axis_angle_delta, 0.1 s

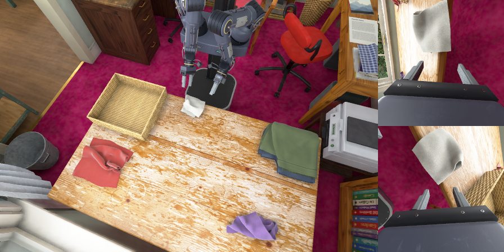R 436 -79 829, 66 8 -75, 72 -36 59, 60. L 429 97 810, 75 -18 -64, -65 0 -76, 87. Base. Camera 1133 221 1837, -38 -17 -91, -33 94 -4

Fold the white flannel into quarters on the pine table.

right position: -0.2 0.0 -1.1; rotation: -0.33 -0.52 0.79 9.3
left position: 0.0 -0.9 -1.4; rotation: 0.29 -0.60 -0.75 6.4; gripper: 9.0
base: 0.0 0.0 0.0
